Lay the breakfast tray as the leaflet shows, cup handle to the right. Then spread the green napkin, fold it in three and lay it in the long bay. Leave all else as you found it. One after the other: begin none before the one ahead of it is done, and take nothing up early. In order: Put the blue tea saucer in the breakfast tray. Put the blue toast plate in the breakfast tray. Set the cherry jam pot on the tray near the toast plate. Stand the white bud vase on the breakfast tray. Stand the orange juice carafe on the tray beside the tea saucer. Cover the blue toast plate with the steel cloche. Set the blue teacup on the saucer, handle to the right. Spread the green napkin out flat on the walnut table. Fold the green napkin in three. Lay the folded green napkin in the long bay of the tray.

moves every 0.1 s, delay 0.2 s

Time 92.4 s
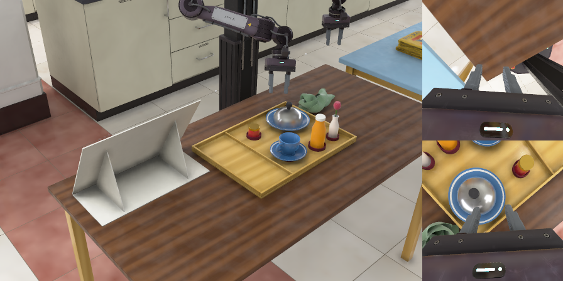C535 R568748674496591458402487483034e485674709 L640738762500600493400500509039e668657835

R522505520505473506500 L513502462494527503500
R522505520505473506500 L513508463494528502500
R521505520505473506500 L513514465494528502500
R521505521505473505500 L512517468495526502500
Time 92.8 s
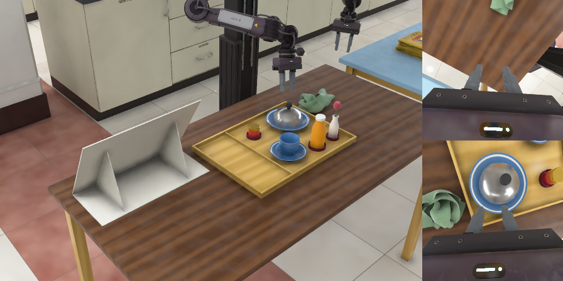C535 R578750682504594465420482443033e490677708 L645740745490599487413498549039e669660825

R521505521505473505500e522508499 L510517473495524502500
R521505521505472506500e525509500 L507514479496518502500
R521505520505472506500 L504509487497512501500
R520505521505473506500 L501504494498506500500
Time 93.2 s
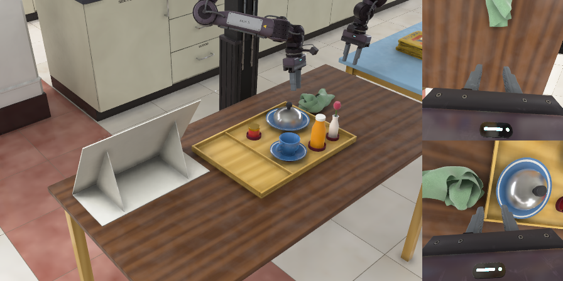C535 R588753690509596475452482414033e499680708 L650747732481597485435499576039e668663815

R520505521504473505500
R520505521505473505500
R519505520505473506500
R519505519505473506500
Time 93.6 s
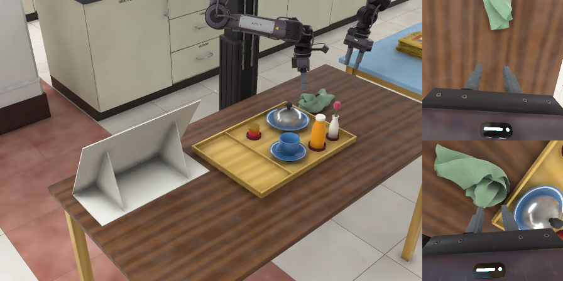C535 R598755699509599486493487401033e511684709 L650749731480597485439500579039e668663813

R519505519505473506500
R519504519504474505500
R517503518504476505500 L499499501
R511503514503482504500
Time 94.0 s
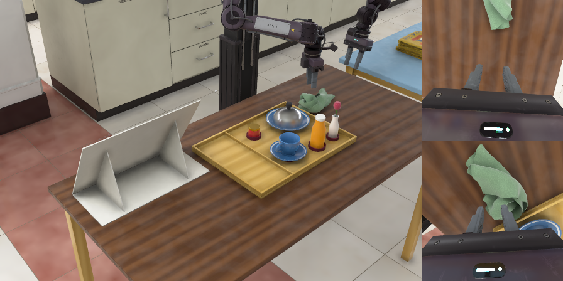C535 R607758707504600496534495406033e526685709 L650749731480597485439500579039e668663813

R507502509502488502500
R502500504501494501500
R500499500
hold
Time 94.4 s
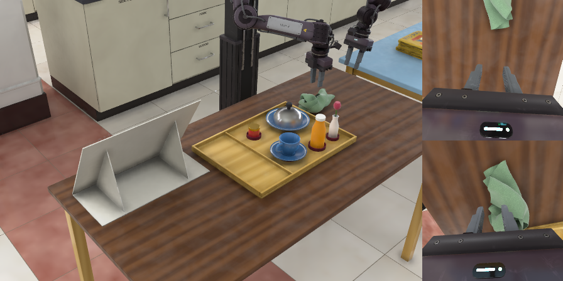C535 R611759711500600500553500415033e534684708 L651749731480597485439500579039e668663813

hold
hold
hold
R498499500
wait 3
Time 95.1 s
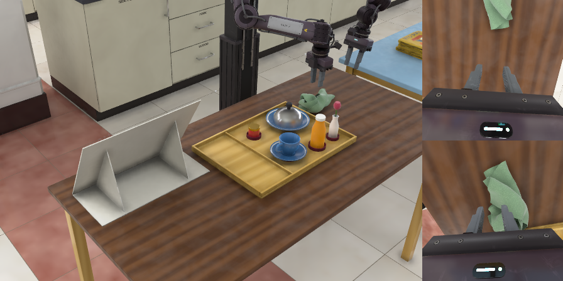C535 R611759711500600500552500415033e534684708 L650749731480597485439500579039e668663813

R498504500500501500500
R498510500499503499500
R498519500499505499500
R498525500499506499500
R499527499498506499500
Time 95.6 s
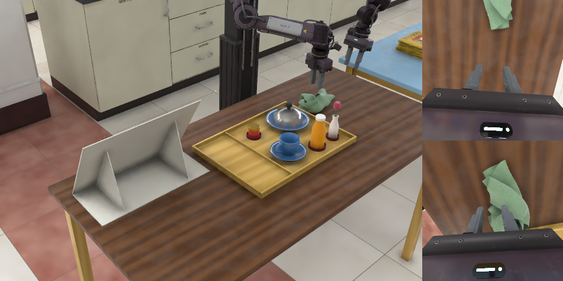C535 R611762711500600499550499413033e533684708 L650749731480597485439500579039e668663813

R499525500498505499500
R499520500499503499500
R499515500
R499509500500501499500
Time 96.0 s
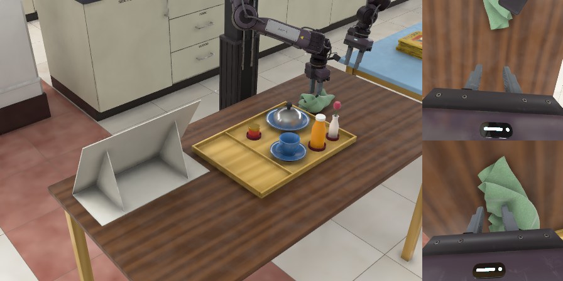C535 R611774711500600497543497410033e533683708 L650749731480597485439500579039e668663813

R499505500500501499491
R498503500
R498503499500500500490
hold
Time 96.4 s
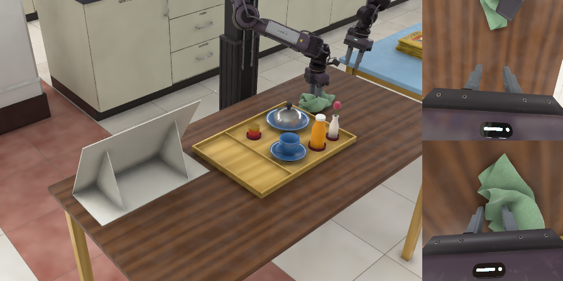C535 R611777711502600497541496409033e534683707 L650749731480597485439500579039e668663813

R498503500501499501490
R498503500501500501490
R497503501501500501493
R497503500501500501493
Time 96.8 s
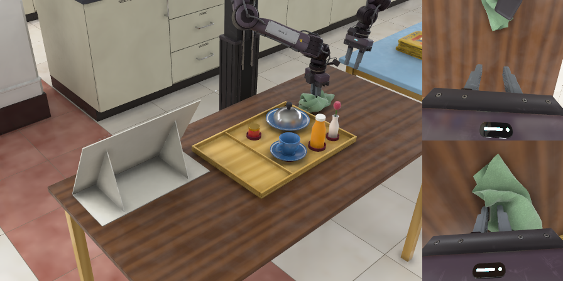C535 R611777710502600496541496409013e534683707 L650749731480597485439500579039e668663813

hold
R497503501500499500495
hold
hold
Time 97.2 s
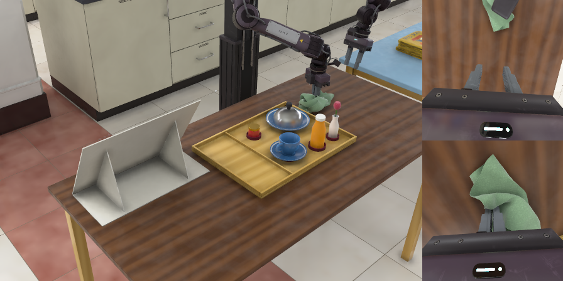C535 R612777710502600497541496409002e534683707 L650749731480597485439500579039e668663813

hold
R497501501
R497500501
R497499501
R497498501
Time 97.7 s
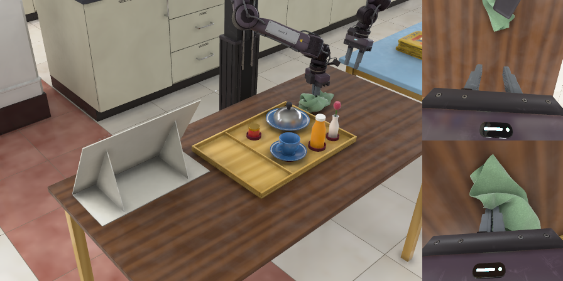C535 R612777710502600496542496409002e534683707 L650749731480597485439500579039e668663813

R498498500
R499498500
hold
hold
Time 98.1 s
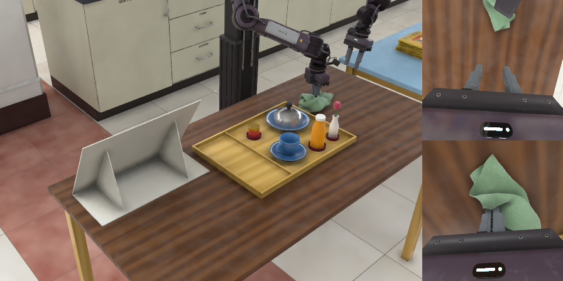C535 R611776710502600497542496409002e533683707 L650749731480597485439500579039e668663813

hold
R498493501501501499500
R497485503501501497500
R494475506502502494500
R490468510503503491500
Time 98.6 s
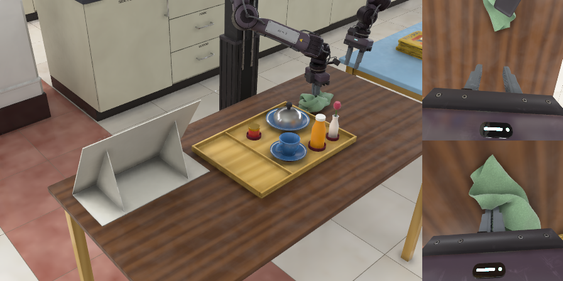C535 R611774710503600497541496409002e531683707 L651749731480597485439500579039e668663813

R486464515503504488500
R483464519504505486500e453494493
R481466522506505485500
R480469525507505486500
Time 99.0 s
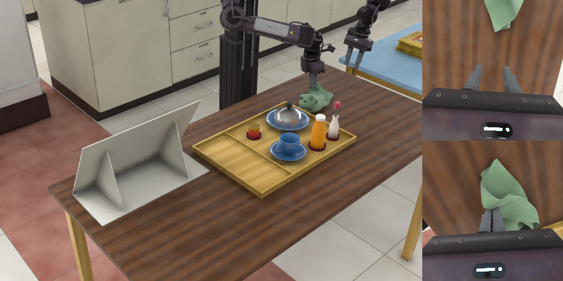C535 R607760715518598500536494407002e513683706 L650749731480597485439500579039e668663813

R479471528508506488500
R477473530510506490500
R477476529511506491500
R479478527510506492500
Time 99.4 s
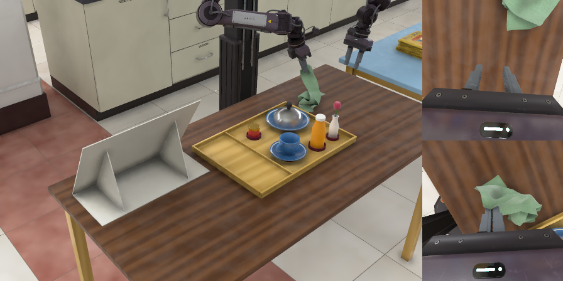C535 R599746727537592508527497404002e493676706 L650749731480597485439500579039e668663813

R484483521508504494500
R489489514505502496500
R494495507503501498500
hold
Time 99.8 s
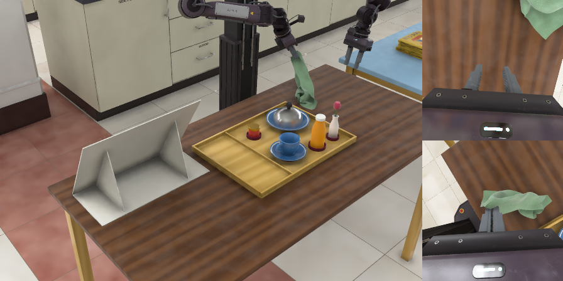C535 R591738737548586516520507402002e481669707 L650749731480597485439500579039e668663813

hold
hold
hold
R499500501
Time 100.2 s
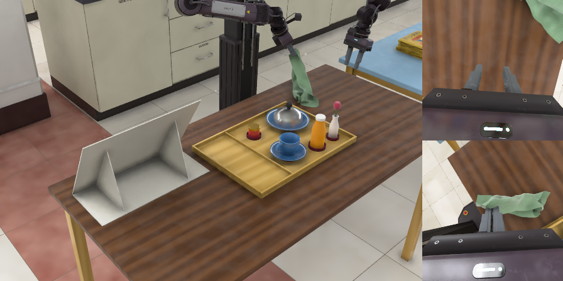C535 R590737738549586517519509402002e480669706 L650749731480597485439500579039e668663813

R499501502
hold
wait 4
R495500495499499501500
R490501489497498502500 L498499501500500500497
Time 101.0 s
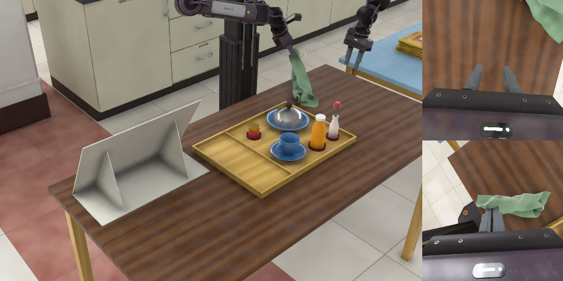C535 R590737738549586517519509402002e480669707 L650749731480597485439500579039e668663813

R484503482496496504500 L492501503501499499500
R478505476494494505500 L484503507502497498500
R474506472493493506500 L472505513503494497500
R473506469493492507500 L461508518504492496500
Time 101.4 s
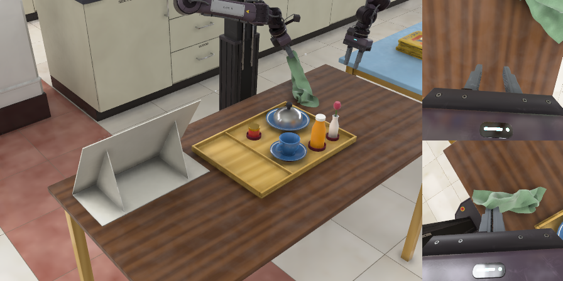C535 R585738732544588515524505403002e478664703 L648749732481597486438500578039e667664814

R474508468492491508500 L455509520505491495500
R476510468491490509500 L453509520505491495500
R478513467490490510500 L452510521506490496500
R481515467489489510500 L452510521506490496500
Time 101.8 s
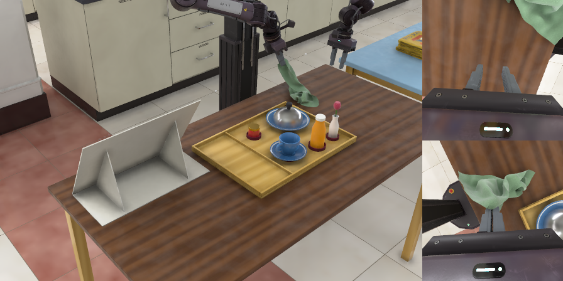C535 R573742719532594510536497407002e477658697 L631753740489599490429499570036e662669816

R487519470488488511500 L455509520505491495500
R492520473488488511500 L459508519505492496500
R497516481491491508500 L468506515504494497500
R499511488494494506500 L479504510502496498500
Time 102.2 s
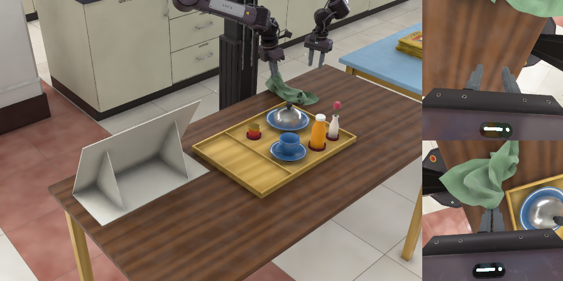C535 R566749705516599498552490415002e482661695 L611757749497600497419499559036e653677814

R500505495496497503500 L490502506501498499500
R500501500
hold
hold
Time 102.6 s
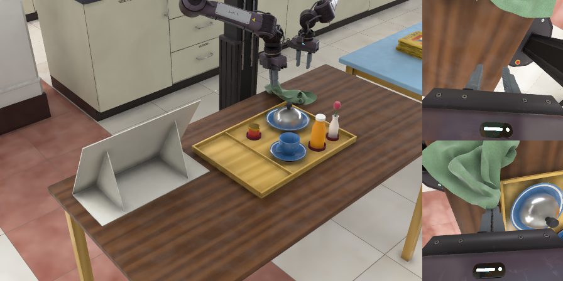C535 R565754700509599492560488421002e485664695 L604758753500600500416500555036e649680814

hold
R500499501500499500500
hold
L501500501
hold
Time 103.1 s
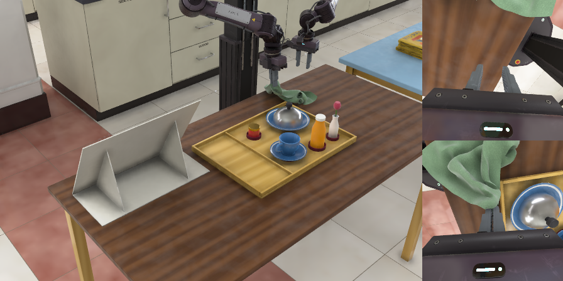C535 R565753700509599492560488421002e485663695 L604759753500600500416500555036e649680814

hold
L500499502
hold
R503499500
R508498498500500499500
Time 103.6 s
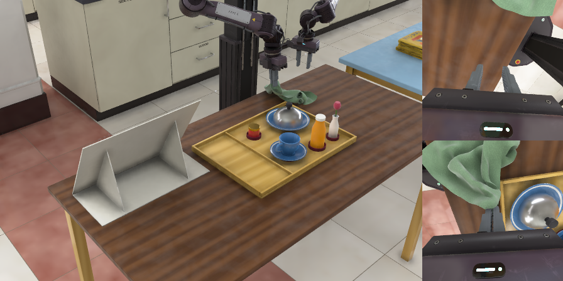C535 R565753700509599492560488421002e485663695 L604758753500600500416500555036e649680814

R517496496
R528494493499500498500
R535493491498500498500
R538493490499500497500
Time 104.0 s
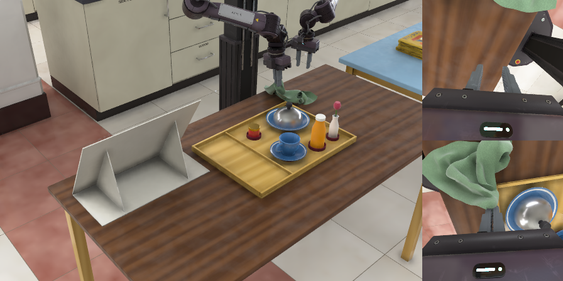C535 R573752697511599491560487421002e490667694 L604758753500600500416500555036e649680814

R538494490499500497500
R538496489499500497500
R539498489499500497500
R539500489498500497500
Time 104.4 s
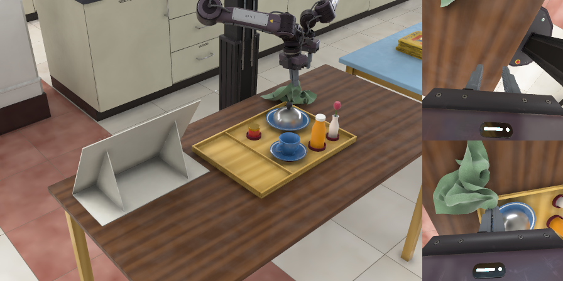C535 R589750691515598490559483421002e503673694 L604758753500600500416500555036e649680814

R538501490498500497500
R537501490499500497500
R531501492499500497500
R521500495
